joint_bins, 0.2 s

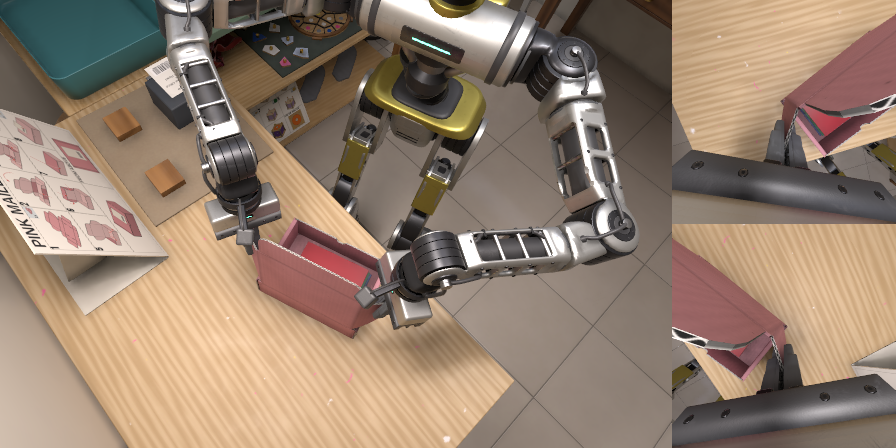R joints 99 34 -100 87 95 -72 0, 535 -128 162, 18 16 -97, 79 -61 4, 2. L joints 81 34 -73 89 79 -87 2, 530 124 161, 18 -16 -97, -77 -64 -4, 2. Torso joints 412. Base. Camera 769 105 920, -41 -14 -90, -46 89 7

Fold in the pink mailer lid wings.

130 127 126 135 121 128 165 7 127 127 128 135 121 126 165 7 128 128 128 128
